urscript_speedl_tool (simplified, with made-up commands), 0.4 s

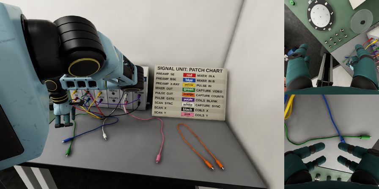R -333 456 525, 2 100 2, 19 2 -98, 26, tips 19 -21 109, 19 21 109, -19 21 110, -19 -21 109. L -662 158 548, 0 100 0, 69 0 73, 112, tips 19 66 131, 19 -66 131, -19 -66 131, -19 66 131. Base. Camera 520, 1 48 88, 100 -3 0

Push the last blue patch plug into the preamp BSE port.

right: speedl(in_tool([0.011, 0.050, 0.066, 0.00, -0.01, -0.80]), a=5)
right: rq_move(195)
right: set_thumb([0.000, 0.000, 0.000])
right: set_index([0.000, 0.000, 0.000])
right: set_middle([0.000, 0.000, 0.000])
right: set_ring([0.000, 0.000, 0.000])
left: speedl(in_tool([0.000, 0.000, 0.000, 0.00, 0.00, 0.00]), a=5)
left: rq_move(0)
left: set_thumb([0.000, 0.000, 0.000])
left: set_index([0.000, 0.000, 0.000])
left: set_middle([0.000, 0.000, 0.000])
left: set_ring([0.000, 0.000, 0.000])
set_base([0.000, 0.000, 0.000])
